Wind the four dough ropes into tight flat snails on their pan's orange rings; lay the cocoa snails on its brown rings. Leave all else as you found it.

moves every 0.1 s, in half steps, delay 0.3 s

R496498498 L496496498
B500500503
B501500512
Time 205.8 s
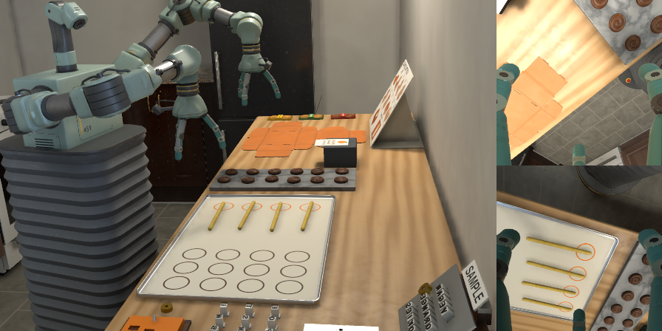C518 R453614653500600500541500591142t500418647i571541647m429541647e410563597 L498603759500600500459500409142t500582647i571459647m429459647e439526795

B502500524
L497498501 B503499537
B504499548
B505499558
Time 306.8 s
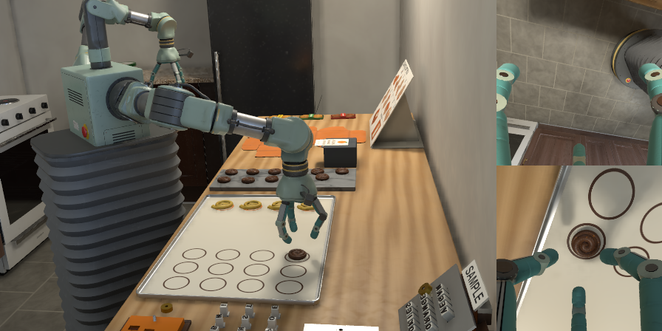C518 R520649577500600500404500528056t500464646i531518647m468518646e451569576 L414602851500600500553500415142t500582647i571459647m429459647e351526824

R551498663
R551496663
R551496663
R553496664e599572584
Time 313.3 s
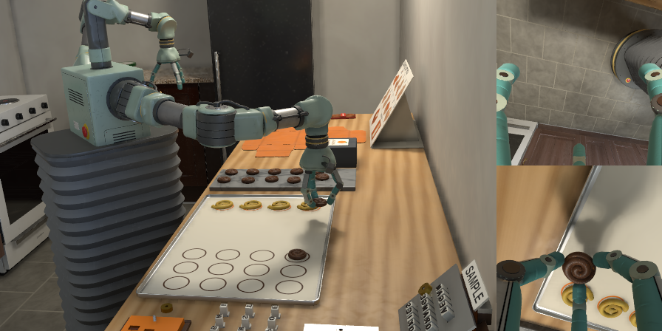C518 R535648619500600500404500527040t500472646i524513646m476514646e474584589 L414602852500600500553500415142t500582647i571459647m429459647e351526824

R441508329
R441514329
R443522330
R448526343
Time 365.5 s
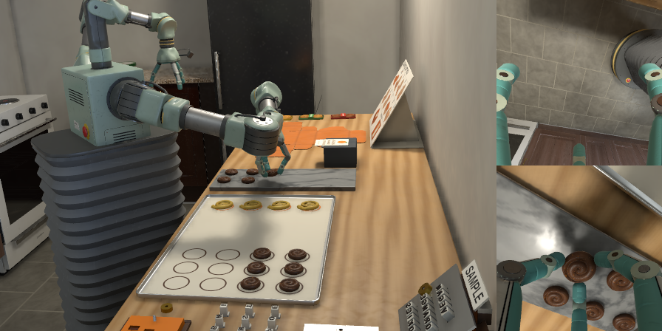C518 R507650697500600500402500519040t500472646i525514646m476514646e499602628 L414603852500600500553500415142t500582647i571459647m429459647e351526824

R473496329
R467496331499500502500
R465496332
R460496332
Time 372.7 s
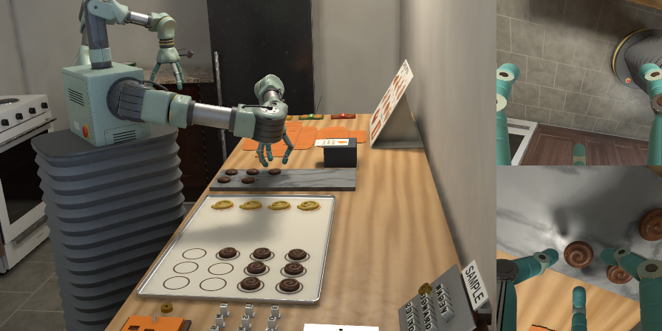C518 R510649720500600500404500527056t500464647i531518647m469518647e504601650 L414603852500600500553500415142t500582647i571459647m429459647e351526823

R498498495
hold
hold
R499498497
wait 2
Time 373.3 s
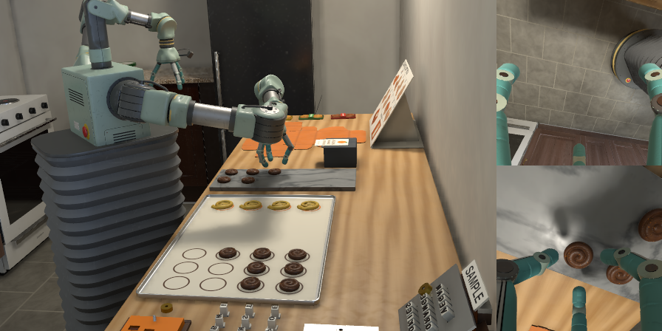C518 R510649720500600500404500527056t500464647i531518647m469518647e504601650 L414603852500600500553500415142t500582647i571459647m429459647e351526824

R499510497500502500500
R499520497
R499532497
R501534498t500504500i497498500m503498500
R501530498t500503499i496497499m504498499
R499524497t500503500i497498500m503499500
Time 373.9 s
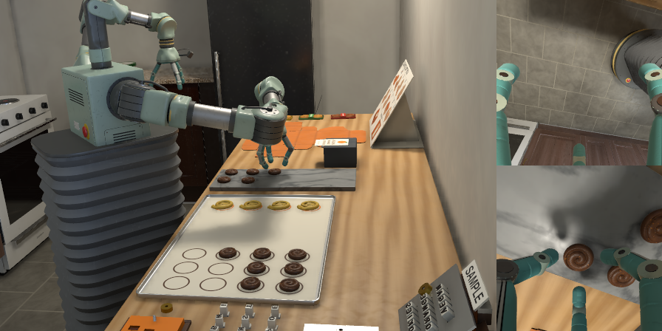C518 R510651719500600500404500528056t500464647i531518647m469518647e504602650 L414603852500600500553500415142t500582647i571459647m429459647e351526824

Rt500505500i496497500m504498500
hold
R498500499t500505500i496498500m504498500
Rt500505500i496498500m504498500
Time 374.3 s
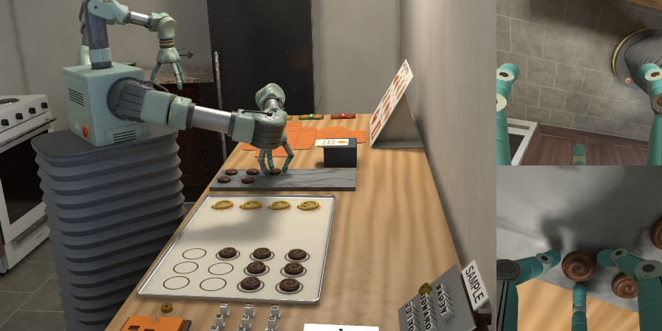C518 R510656719500600500404500528049t500467646i528516646m472516646e503605650 L414603852500600500553500415142t500582647i571459647m429459647e351526824

Rt500501500i499500500m500499500
Rt500503499i495498499m504497499
hold
R499496497i496498498
R499486497
R499470493
R498456481i497498499m504498499
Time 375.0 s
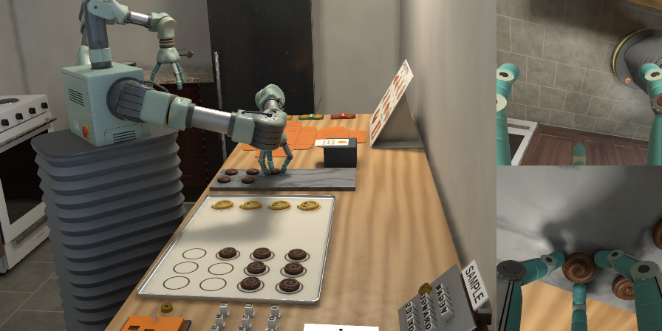C518 R510657720500600500404500528041t500472647i525514647m475515647e503606650 L414603852500600500553500415142t500582647i571459647m429459647e351526824

R498450461
R495458421
R493470382
R490484347
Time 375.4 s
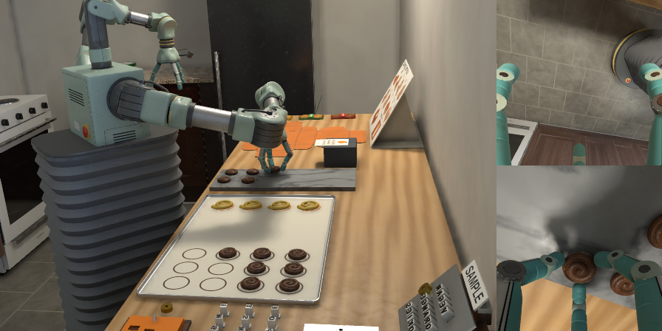C518 R510653719500600500404500528041t500472647i524514646m475514647e504603649 L414603852500600500553500415142t500582647i571459647m429459647e351526824

R486492329
R482496320
R478498318
R473498320
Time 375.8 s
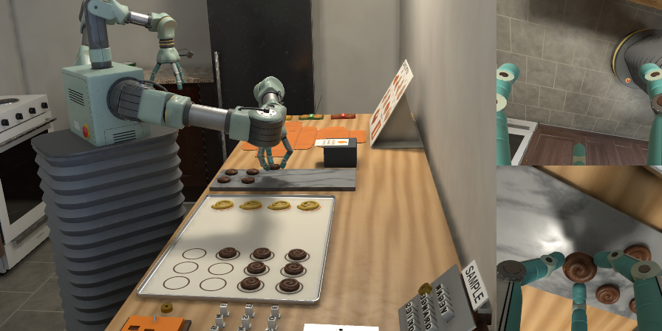C518 R509648703501600500404500528040t500472647i525514646m475514647e501599634 L414603852500600500553500415142t500582647i571459647m429459647e351526824

R470498321
R467496322
R465496323
R460496323499500502500
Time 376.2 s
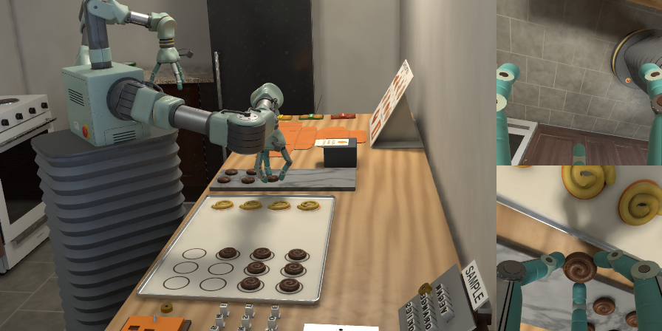C518 R506648673500600500404500528040t500472647i524514646m475514647e488594605 L414602852500600500553500415142t500582647i571459647m429459647e351526824

R458496323
R453496323
R450496324e357410450
R447496327e362426463
